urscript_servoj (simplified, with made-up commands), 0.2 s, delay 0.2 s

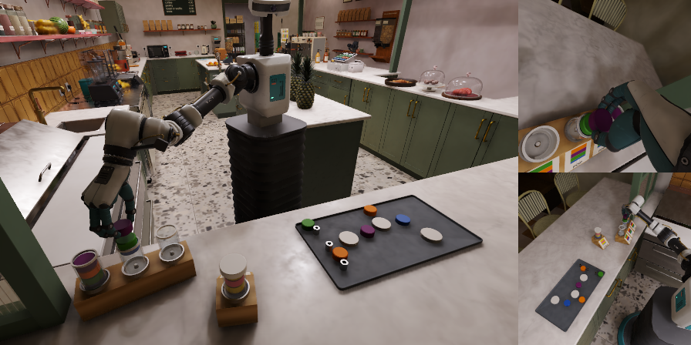R joints 33 63 68 35 -78 30, 430 -732 202, 0 0 -100, 61 -79 0, 35, tips 15 21 124, 24 70 125, 6 71 125, -10 43 56, -22 42 51. Torso joints 429. Base. Camera 984 -727 580, -73 49 -48, 57 82 -2
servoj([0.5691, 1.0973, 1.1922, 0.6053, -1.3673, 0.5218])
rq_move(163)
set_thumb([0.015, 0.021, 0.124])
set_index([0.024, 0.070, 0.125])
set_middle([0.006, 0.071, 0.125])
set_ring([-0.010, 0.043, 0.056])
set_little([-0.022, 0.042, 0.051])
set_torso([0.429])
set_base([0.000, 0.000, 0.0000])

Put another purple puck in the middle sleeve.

servoj([0.5268, 1.0905, 1.1892, 0.6083, -1.3271, 0.5389])
rq_move(205)
set_thumb([0.020, 0.062, 0.108])
set_index([0.021, 0.049, 0.118])
set_middle([0.006, 0.051, 0.116])
set_ring([-0.010, 0.043, 0.057])
set_little([-0.021, 0.042, 0.051])
